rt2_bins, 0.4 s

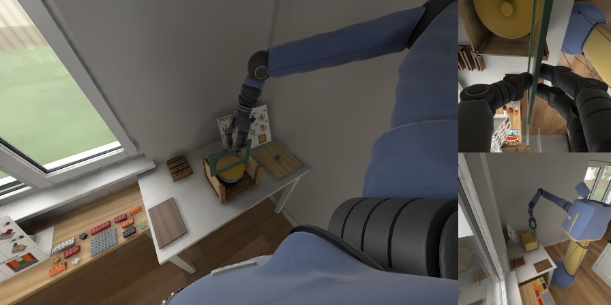R 601 -254 385, -11 34 -93, -99 -15 6, 1, tips 0 -13 176, 15 11 178, -15 10 178. Base. Head -23 47. Camera 130 -40 913, 62 -27 -74, -40 -92 0

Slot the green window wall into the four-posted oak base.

0 98 98 107 126 130 127 255 128 128 128 128 128 128 128 128 128 128 128 128 128 128
